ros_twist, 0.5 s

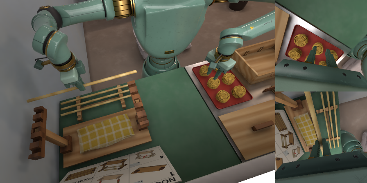R 464 -440 267, 0 0 -100, -99 -14 0, 11. L 406 149 116, 2 -1 -100, -90 -43 -1, 30. Base. Camera 825 -229 731, -54 0 -84, 13 99 -9

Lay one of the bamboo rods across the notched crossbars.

right_twist: {linear: {x: 0.210, y: 0.034, z: 0.031}, angular: {x: 0.00, y: 0.00, z: 0.00}}
right_gripper: {position: 0.000}
left_twist: {linear: {x: 0.000, y: 0.000, z: 0.000}, angular: {x: 0.00, y: 0.00, z: 0.00}}
left_gripper: {position: 0.030}
cmd_vel: {linear: {x: 0.000, y: 0.000}, angular: {z: 0.000}}
